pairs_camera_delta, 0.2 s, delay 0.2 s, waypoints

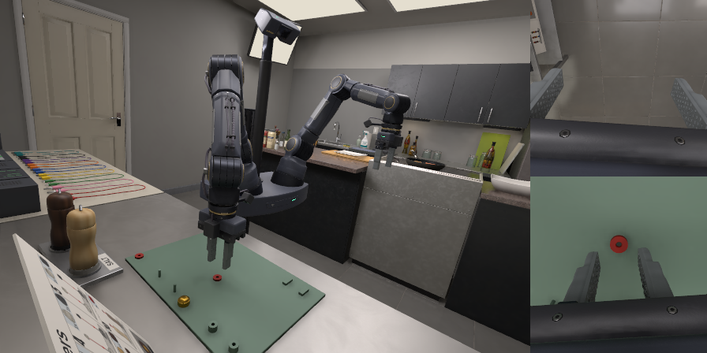R -114 205 644, -11 96 25, 84 23 -50, 38. L 443 -44 984, -11 96 25, 70 -10 70, 110. Base. Camera 1291, 11 -96 -25

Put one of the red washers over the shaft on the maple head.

R: position x=-1 y=+10 z=+2 rotation rx=-0.1 ry=+0.0 rz=-0.1 | L: position x=+0 y=+0 z=+0 rotation rx=-0.1 ry=+0.0 rz=+0.0 | base forward=+0 left=+0 turn_left=+0.1
